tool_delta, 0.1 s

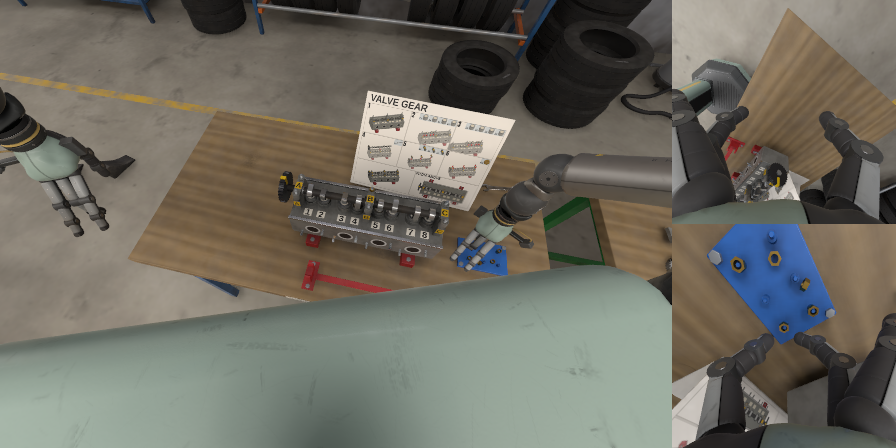R 421 720 301, 0 100 -1, -67 -1 -75, 22, tips 0 -21 145, 23 102 129, 0 19 146, -23 102 129. L -505 465 311, -1 100 0, -29 0 96, 83, tips 0 52 145, 23 -102 130, 0 -49 146, -23 -102 129. Base. Camera 780, 0 90 44, 100 0 0

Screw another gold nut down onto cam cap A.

R501501508500499500499t500500500i500500500m500500500r500500500 L500500500500500500501t500500500i500500500m500500500r500501501 B500500500
